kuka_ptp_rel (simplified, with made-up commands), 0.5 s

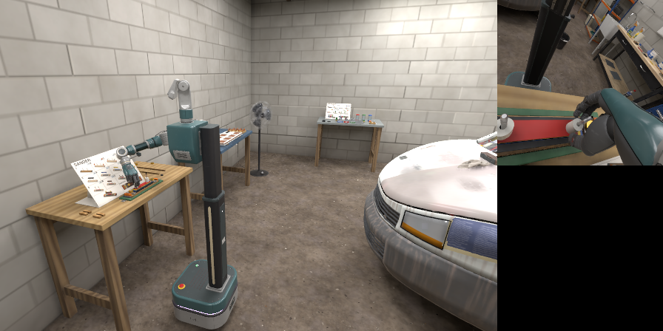R joints 71 19 -90 74 112 -86 -98, 460 26 65, -4 -3 -100, -86 50 2, 27, tips 15 25 125, 24 68 126, 6 67 125, -10 42 59, -22 41 54. Torso joints 785. Base. Camera -753 1350 768, 29 -90 -33, -95 -31 0

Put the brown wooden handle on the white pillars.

PTP_REL {A1 1.30, A2 0.70, A3 0.98, A4 1.82, A5 0.70, A6 -1.11, A7 1.70}
GRIP(26.7)
SET_thumb({thumb_x -0.2, thumb_y 1.0, thumb_z 0.3})
SET_index({index_x -0.3, index_y -1.2, index_z -0.3})
SET_ring({ring_x 0.1, ring_y -0.6, ring_z 3.0})
SET_little({little_x -0.2, little_y -0.5, little_z 2.7})
